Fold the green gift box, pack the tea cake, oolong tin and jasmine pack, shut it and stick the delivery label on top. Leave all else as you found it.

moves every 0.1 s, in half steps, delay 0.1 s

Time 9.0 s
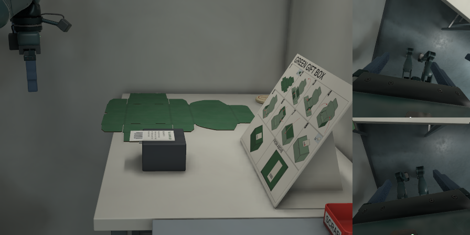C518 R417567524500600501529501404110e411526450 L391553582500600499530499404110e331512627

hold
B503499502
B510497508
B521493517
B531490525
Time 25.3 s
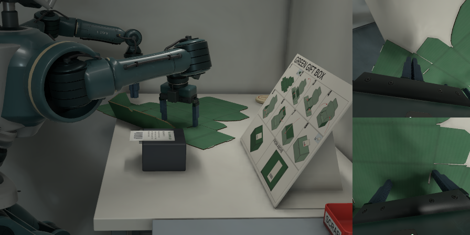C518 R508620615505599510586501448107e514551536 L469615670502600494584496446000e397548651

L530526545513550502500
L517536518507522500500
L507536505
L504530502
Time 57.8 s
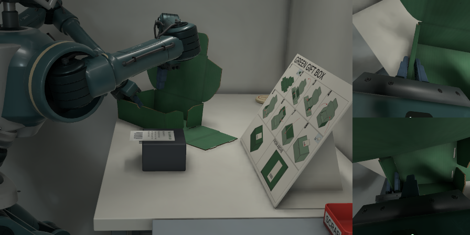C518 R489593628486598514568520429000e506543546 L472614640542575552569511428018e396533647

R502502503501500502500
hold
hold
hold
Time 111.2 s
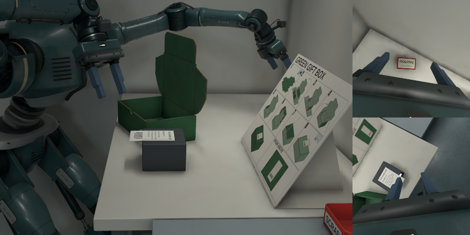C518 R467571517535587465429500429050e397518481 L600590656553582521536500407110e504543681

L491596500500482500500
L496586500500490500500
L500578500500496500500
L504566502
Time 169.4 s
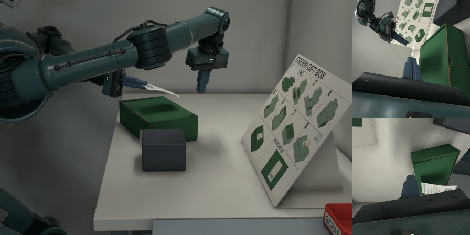C518 R522583579486595527411500454000e489540501 L481586595594512467484598492000e386564673

L485544497500498500500
L487540494
L491536496
L494534497
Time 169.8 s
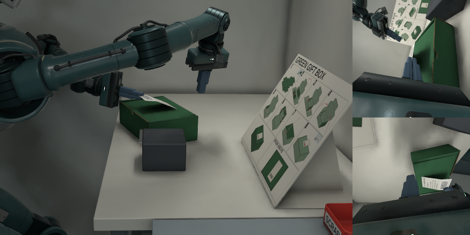C518 R522583579486595527411500454000e489540501 L479595594594512468484598492000e385571672

L495530496
L496518498
hold
L500502500
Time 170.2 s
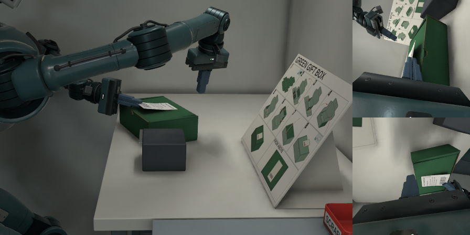C518 R522583579486595527411500454000e489540501 L478599594594512468484598492000e385575672

hold
R496502505
R473514525
R448528546
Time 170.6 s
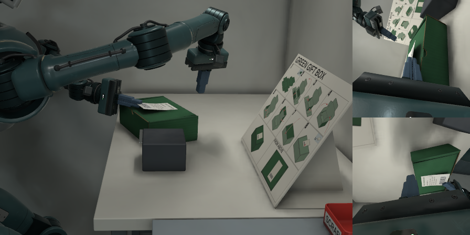C518 R520585581486595527411500454000e489540502 L478599594594512468484598492000e385575672

R436534557
R434534558
R436534557
R441534554502502499500
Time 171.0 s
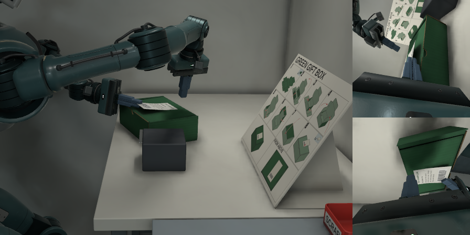C518 R506592594486595527411500454000e489542508 L478599594594512468484598492000e385575672

R457536545
R474538531
R488534516501500502500
R496526505 L500498500500500500513
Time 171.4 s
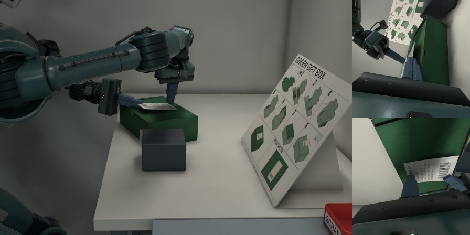C518 R499600601486595527411500455000e489545513 L478599594594512468484598492000e385575672

R500514500 L500494500
L500492500e503490501
L501494502e503490501
L498498501e499492503
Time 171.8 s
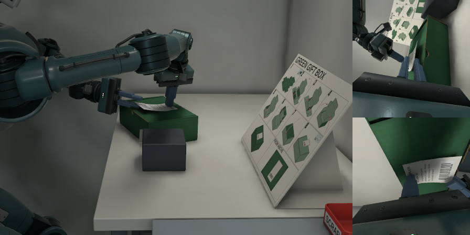C518 R499600601486595528411500455000e489545513 L478597594594512468484598492013e385573672

L482500505
L467502512
L462504515
L468504513
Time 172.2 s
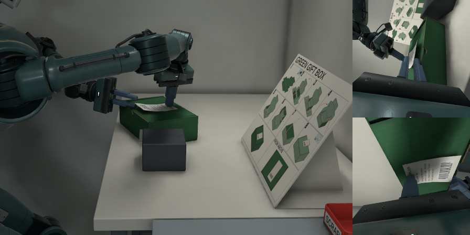C518 R499600601486595528411500455000e489546513 L472598596594512468484598492013e379573674

L481512511
R499508498 L493518508
R486508492 L500516507
R469510483
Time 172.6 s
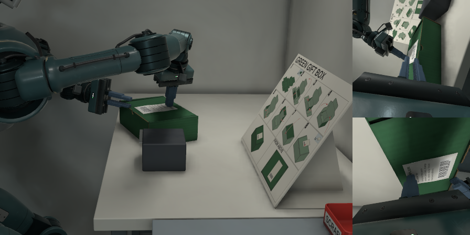C518 R498600601487595529411501455000e489545512 L469599597594511467486599492011e375574674

R458510478
R455510477
R455510477
R455510477
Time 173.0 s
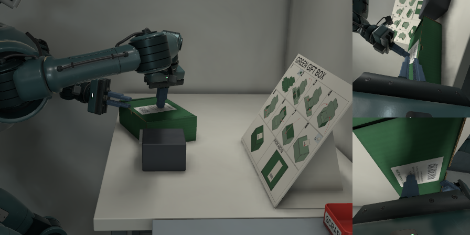C518 R490601596487595529411502455000e490544506 L469599597594511467486599492011e374574674

R455510477
R455510477e499488482
R457510476
R459510480
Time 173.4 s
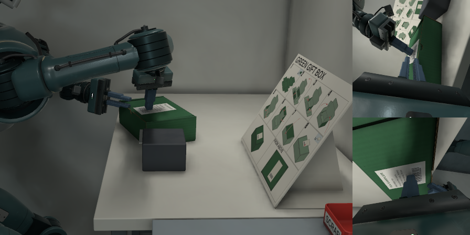C518 R481601592487595529411502455000e489541501 L469599597594511467486599492011e374574674

R471508486
hold
R495508496
hold
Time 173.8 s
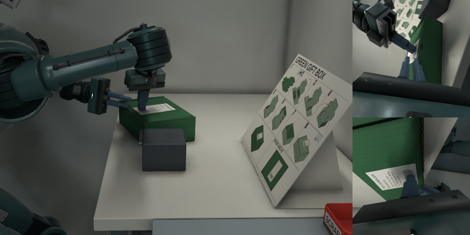C518 R478601590487595529411501455000e489540500 L469599597594511467486599492011e374574674

hold
R499472494 L501482511499508503506
R503442485497500502520 L494456522499516503530
R509436463500500500500 L478438542497520499500
R515458441500500500539 L464440555496520498535
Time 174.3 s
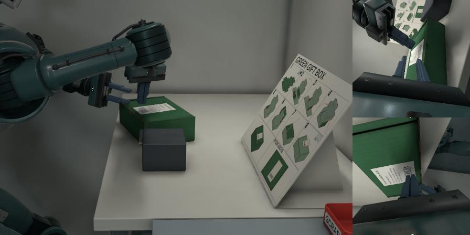C518 R479592586486595528411500455010e489537496 L467591602590511458484598492034e364568676

R515476441 L469460547497514499500
R511486455 L481478531500508500500
R510490462 L490484522500506500500
R509492463 L489484520
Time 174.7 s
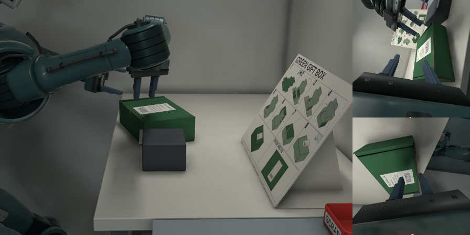C518 R481588575486595528411500455040e488537485 L462584610587510451484598493060e350567674

R507492464500500500520e493496467 L490486519500504500520
R506492467e491494468 L491488517499506498500e473528490
R508492470 L490490519e475528489
R508492470 L490488519500504500500e474518492
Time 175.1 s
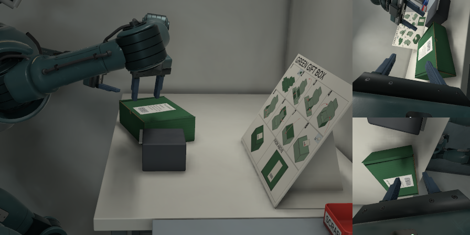C518 R483586568486595528411500455060e486536478 L460582615585510448484598493080e344571672

R508492470 L492488518500504500500e483506494
R507492468498500501520 L493488516499504498500e486498496
R512486449 L494490510
R516480431500500500500
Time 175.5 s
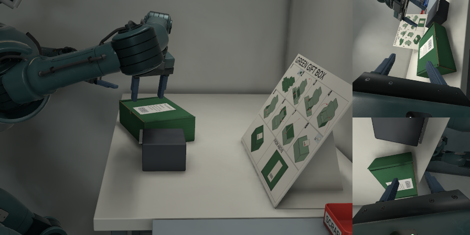C518 R485584560486595527411500455078e484537470 L458580618584510446484598493080e341571671

R511486447
R505498481
hold
hold
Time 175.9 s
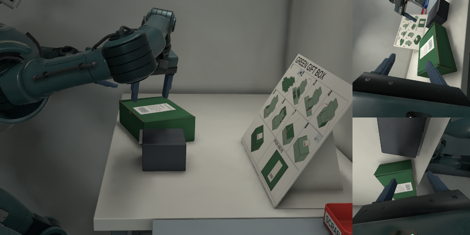C518 R487582553486595528411500455080e482538464 L458579618584510446484598493080e340571671

hold
hold
hold
hold
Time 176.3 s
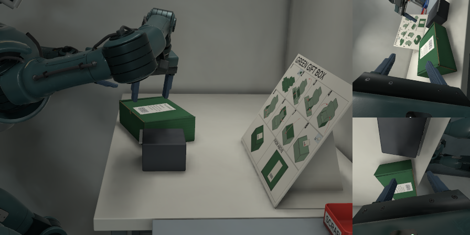C518 R487582553486595527411500455080e482538464 L458579618584510446484598493080e341571671

hold
hold
hold
hold
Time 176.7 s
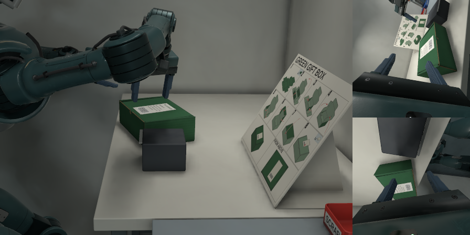C518 R487582553486595527411500455080e482538464 L458579618584510446484598493080e341571671

done
